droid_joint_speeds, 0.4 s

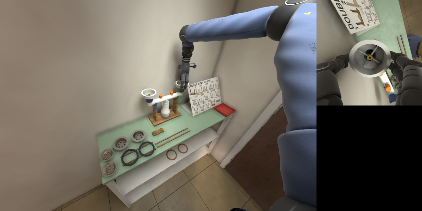R joints 120 31 -126 76 -77 29 -40, 916 -323 315, 1 1 -100, -99 16 0, 95, tips 0 -60 176, 15 58 178, -15 58 178. Torso joints 730. Base. Head -8 38. Camera 144 -18 718, 78 -10 -62, -13 -99 0

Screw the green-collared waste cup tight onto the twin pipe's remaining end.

[-0.12, 0.07, 0.25, -0.03, -0.18, -0.15, 1.77, 0.47, 0.000, 0.000, 0.000, 0.000, 0.000, 0.000, 0.000, 0.000, 0.000, 0.001, 0.000, 0.000, 0.000, 0.00, 0.00]
